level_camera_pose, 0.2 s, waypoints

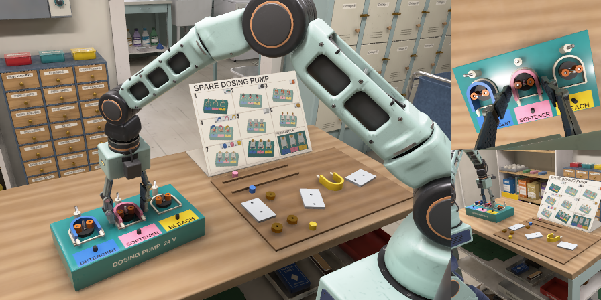R -216 542 720, -8 99 11, 81 0 58, 70. Base. Camera 635, 1 46 89, 100 -3 0
R446636430492599511581500558070 B500500500

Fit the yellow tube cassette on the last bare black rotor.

R446635430
